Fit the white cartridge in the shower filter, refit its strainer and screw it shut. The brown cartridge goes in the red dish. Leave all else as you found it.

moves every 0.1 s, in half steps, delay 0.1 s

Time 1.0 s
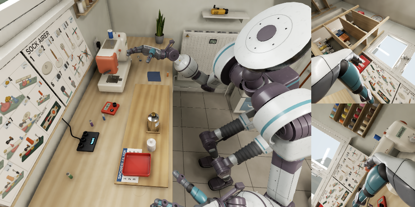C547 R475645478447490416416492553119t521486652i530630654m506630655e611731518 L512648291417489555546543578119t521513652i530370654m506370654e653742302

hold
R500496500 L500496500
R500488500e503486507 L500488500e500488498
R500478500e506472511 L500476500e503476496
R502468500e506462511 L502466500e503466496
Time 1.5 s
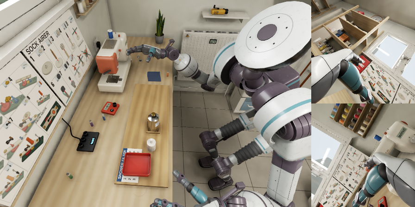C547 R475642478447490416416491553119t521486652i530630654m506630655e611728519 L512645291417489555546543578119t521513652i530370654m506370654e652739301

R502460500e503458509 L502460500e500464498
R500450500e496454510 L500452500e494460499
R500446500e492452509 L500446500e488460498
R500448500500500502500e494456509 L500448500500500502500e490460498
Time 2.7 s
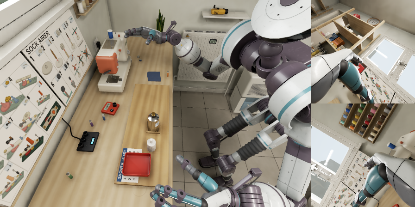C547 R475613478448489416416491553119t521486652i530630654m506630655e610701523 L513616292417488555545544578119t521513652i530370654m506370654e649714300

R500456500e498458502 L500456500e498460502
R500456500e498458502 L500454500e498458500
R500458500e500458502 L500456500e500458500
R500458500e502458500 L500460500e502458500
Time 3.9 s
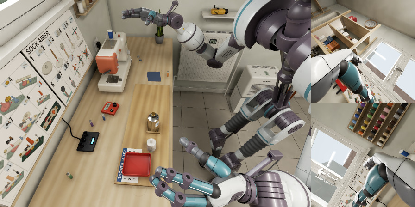C547 R475590478448489415416491553119t521486652i530630654m506630655e612674523 L513592291417489555546543578119t521513652i530370654m506370654e653686301

hold
hold
hold
hold
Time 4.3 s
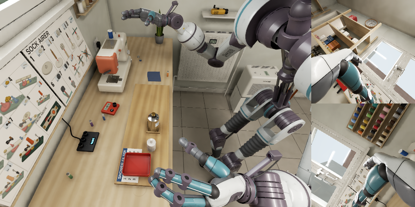C547 R475591478448489416416492553119t521486652i530630654m506630655e613674523 L512593291417489555546543578119t521513652i530370654m506370654e653686301

hold
Li498500500m500510500
Li496500500m500537493
Li493500499m501564468
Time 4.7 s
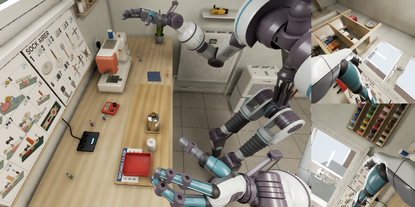C547 R475590478448489416416492553119t521486652i530630654m506630655e612674523 L512593291417489555546543578114t521514652i528371654m506387653e653686301

Li494500499m502558450
Lm503532451
hold
hold
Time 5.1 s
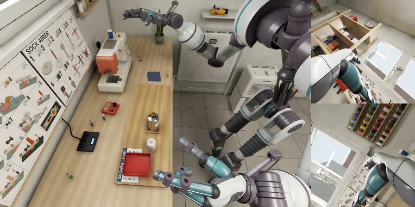C547 R475590478448489416416492553119t521486652i530630654m506630655e612674523 L512593291417489555546543578085t521514652i522371653m508445597e653686301

Lm500501496
hold
hold
R500498488501500492500t500501500i500499500m500499500 L498508502501504494500t500499500i499508502
R500496476503498484500t500504501i500496501m500495500 L494518501504508489500t500496501i500512502
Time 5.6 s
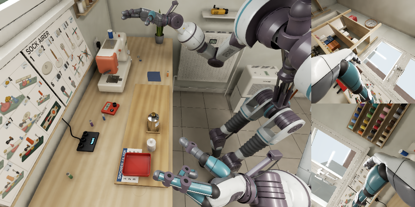C547 R475590478447490416416492553119t521486652i530629654m506630655e611674523 L512593292417489555546543578085t521514652i522371653m508446593e653686300

R499492459503498474500t500507501i500493501m500492500 L492526501507512485500t500493501i500513501
R497490449504498468500t500510501i500491501m500490500 L492530501507514483500t500490501i500511500
R496488444506498465500t500511500i500490500m500490500 L489530502505514481500t500489500i500505500
R498488445507498461500t500510500i500490500m500489500 L489530504505514481500t500490500i500505500
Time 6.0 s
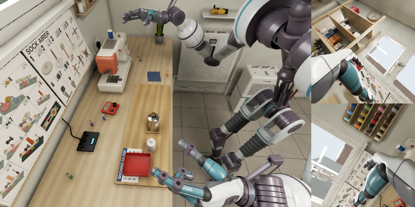C547 R475589469448501415415508552103t522496653i530619655m506620654e600670527 L511599292422496562557533575067t522504653i522388654m508446593e657682293

R497490447509498461500t500501500i500501500m500499500 L490530508505514483500t500490500i500505500
R499490447511498461500t500510501i500495500m500496500 L492532513503512480500t500494500
R499488449513498462500t500502500i500499500m500498500 L493532515503512480500t500499500
R500488451514498464500t500503500i500497500m500495500 L495532519501512480500t500496500i500505500m500500499
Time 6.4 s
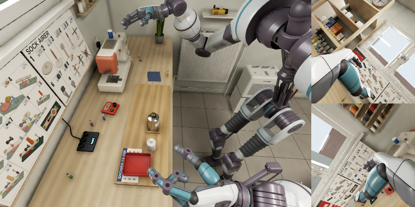C547 R474588457452521415420529553087t522506654i530613655m506613654e581652539 L509606295428504569568522570053t522493653i522393654m508446593e659677285

R500490455514498466500t500498500i500501500m500499500e413392544 L494532523500510480500t500498500i499500500m501500500
R501490460514500468500t500511500i500493500m500496500e417394532 L495530526500510480500i500499500m500500501
R502490466513500470500t500500499i500500499m500499500e433388533 L497528528499508482500m500500501
R503490470513500474500t500499500i500499500m500499500e451382536 L499524528497506485500
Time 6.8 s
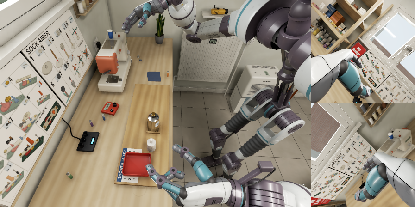C547 R475587448459539418429543556078t522511654i530609655m506609655e564629547 L508613300435513575576511564051t522491653i521394654m508446593e659674281

R502494476512500476500t500496500e454402520 L501522531496506487500
R502494476510500477500i500499500e443438492 L500524533497506485500
R501494474510500477500 L500522535495504485500
R501496472512500476500 L500524536494502487500
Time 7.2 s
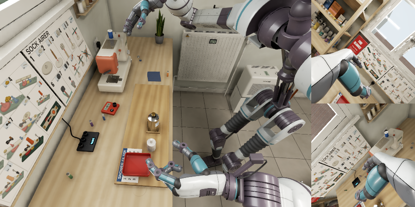C547 R476587443466552422438550561082t521507654i530609655m506609655e553614546 L508619307439521577579504561051t522491653i522393654m508446593e658673279

R502494468515500472500 L501526543494502487500
R504494464517500471500 L503528549495502485500
R504494466517502471500 L503526549492502486500
R504494468515502474500e439452457 L503524543492502488500
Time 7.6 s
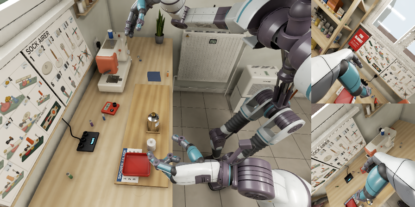C547 R477586436477566429449554567082t522507654i530609655m506609655e535609534 L509625317443530576580498560051t522491653i522393654m508446593e655675281

R505496472514500476500e462422485 L503522541494502489500
R506496477514502478500e476404500 L505520541494500491500
R506496479514502478500e480402499 L505520541493500493500
R504500478514502478500e481406493 L505522541493500493500
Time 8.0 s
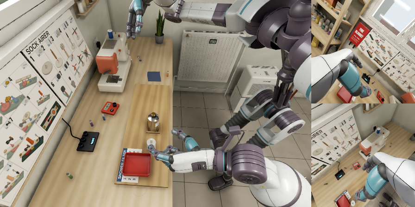C547 R478586431487576436459555573082t522507654i530609655m506609655e529596532 L509630325446537575580496560051t522491653i522393654m508446593e653676282

R504500476516502478500e480410486 L503522539495498491500
R504500476516502476500e481406480 L501524541495498491500
R505500474516504476500e482406476 L503524543493498493500
R506502475516504476500e483406469 L504526545493498493500
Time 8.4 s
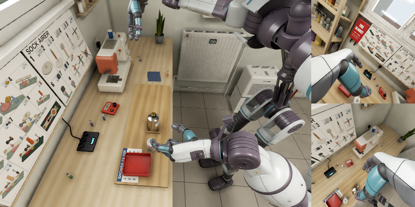C547 R480587426501585447471551581082t522507654i530609655m506609655e524571528 L510636335447544573579493561051t522491653i522393654m508446593e649680288

R508504475519504475500e483406460 L503530549493498493500
R507504471521504473500e482398450 L503530553493498495500
R508512469523506472500e482398440 L504538556495498495500
R509510469525506472500e483402434 L503538553495498495500
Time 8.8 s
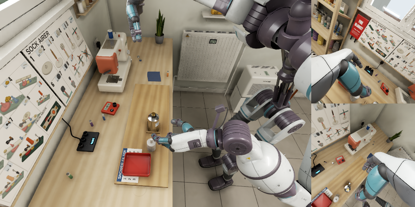C547 R482588421516590459484543589082t522507654i530609655m506609655e521550518 L511643346448550569577493563051t522491653i522393654m508446593e648685297

R511514470525506472500e485408424 L503540553495498495500e500520545
R512520468527506472500e486414416 L503542553494498497500e502524545
R512526468527508474500e486422408 L501544551496496497500e509524550
R512526466528510477500e488428405 L500540549498496500500e515518553
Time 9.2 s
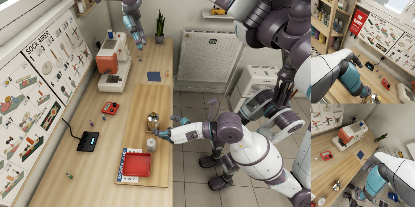C547 R485592415534591475497528596082t522507654i530609655m506609655e517532500 L511652357448554566576493565051t522491653i522393654m508446593e649690308

R516538466528510479500e486440394 L500546549498498502500
R518554467530512481500e482462393 L500552549498498502500
R518562465531514485500e480478393 L498548546499498504500
R520580465530516493500e475504402 L498552544499498504500
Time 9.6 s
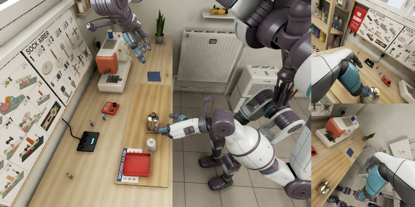C547 R489599409545588489507509599082t522507654i530609655m506609655e515523484 L511661366446554565575495566051t522491653i522393654m508446593e653692316

R522592465528518501500e474522418 L499552542501498504500
R523602472525520510500e475532435 L497556540501498504500
R521604473519520520500e479530444 L495556540503498507500
R520604479514520525500e480536462 L497554540503498509500
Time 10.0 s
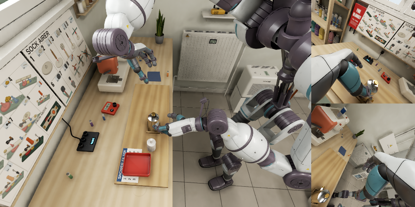C547 R494622402543590502523487596082t522507654i530609655m506609655e509528462 L510674376444552564574497568051t522491653i522393654m508446593e661694329

R520604481509520530500e481538478 L498556536503498509500e529500530
R517604485504518533500e485534483 L498552532503498507500e518498503
R515600486500518533500e489526484 L495542526503500505500e510498500
R513590486498518532500e486544502 L498522514e505498505
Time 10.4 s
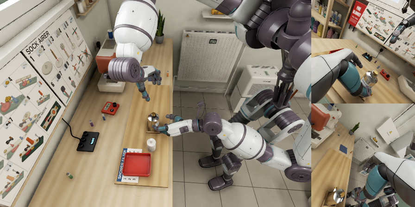C547 R497645398523597504539487591082t522507654i530609655m506609655e505535457 L509685384440548564573500568051t522491653i522393654m508446593e666694332

R514588490498516532500e479568517 Le505500505
R509570494497512526500e484554511 L500502502
R505546495497508518500e490536508
R505524497496506510500e494526511
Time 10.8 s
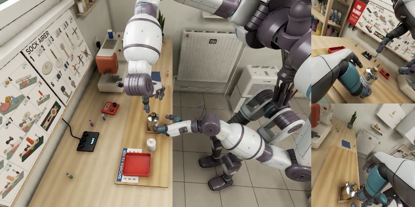C547 R498660396504600502549497587082t522507654i530609655m506609655e502545458 L509687385440547565573500568051t522491653i522393654m508446593e666694333

R502508498
hold
hold
R500500500500524500500i500499500m500499500 L494514501t500498500i500502500
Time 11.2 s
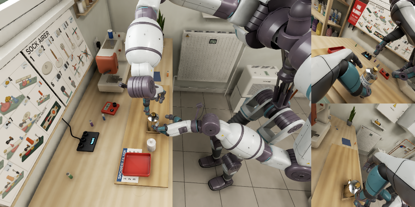C547 R499663396500600500552500586082t522507654i530609655m506609655e502548460 L509687385440547565573500568051t522491653i522393654m508446593e666694333

R500500500500552500500t500503500i500496500m500496500 L487528502500502502500e494500491
R500502502500578498500i500498500m500499500e497536552 L483538505500504502500t500492500i501507500m500500498
R498500502500596498500t500513500i500492500m500496500e499548575 L481544507500506500500t500499500i500502500m500499500
R498500502500606500500t500501500i500498500m500499500 L480542509t499500500i499499500
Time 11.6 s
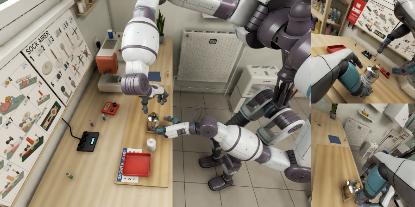C547 R499663395500600501577500564077t522509654i530607655m506607655e501552466 L507692385441547565574500567047t522488653i522396654m508446593e665694332

R498498502498610500500t500503500i500496500m500497500 L482536509500504500500m500500501
R500498502496610499500t500496500i500502500m500500499 L486532512i500499500
R500500502496612499500i500502500m500501500e530502605 L487530514
R500500502498612500500m500501500 L487524516
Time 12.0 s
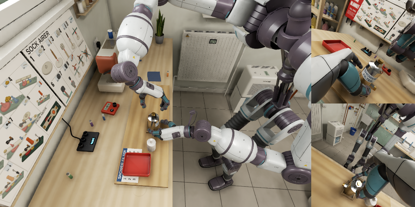C547 R499664396499600502598501479071t522513654i530603655m506605654e505557490 L503701388443547567576500565047t521488653i521396654m508445593e661695332

R498498502498610500500 L490518512
R500498502496604499500e545494599 L495510507
R500496500496596501500
R502496500496572501500e533482555
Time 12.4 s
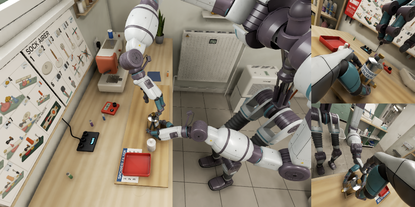C547 R498664396501600502554502416073t522511654i530605655m506606654e514552507 L501705390443547567576500565047t521488653i522396654m508446593e660695334

R502498498496548501500i500499500m500499500e522494536
R503518496498524502500t500503500i500498500e508520524
R505534495t500500499i500499500e496540510
R507550493498500500500e492560509
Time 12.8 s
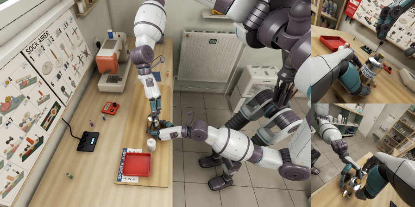C547 R499666395500600501526501403071t522513654i530604655m506605654e516555512 L501704390443547567576500565047t521488653i522396654m508446593e660695334

R508554491t500499500e492570509
R507556493e493566505
R507556495e492550497
R505550495
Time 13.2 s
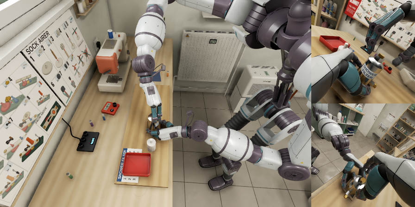C547 R501678394501600501526501404072t522512653i530604655m506605654e514568512 L501705390443547567576500565047t521488653i522396654m508446593e660695334

R505548497t500502500i500498500m500498500 Lt500498500i500502500
R502542498t499500500i500499500m500500501
R500530500t500507500i500495500m500498500 Lt501490500i501510500m500500498
R500516502t500501500i500499500 Lt500497500i500502500m500500499
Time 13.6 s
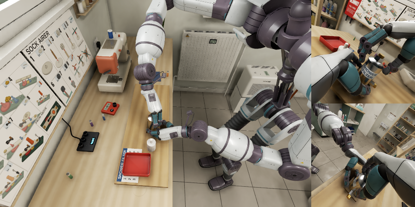C547 R501687393501600501526500404070t521513653i530602655m506604655e512573510 L501704390443547567576500565044t521486653i522398654m508446593e660695334

Rt500502500i500498500 Lt500494500i500507500m500500499
R500500500t500510499i500493499m500495499 Lt500503500i499498500m500500501
Rt500501500i500499500m500499500 Lt500501500i499500500
Ri500497500m500497500 Lt500497500
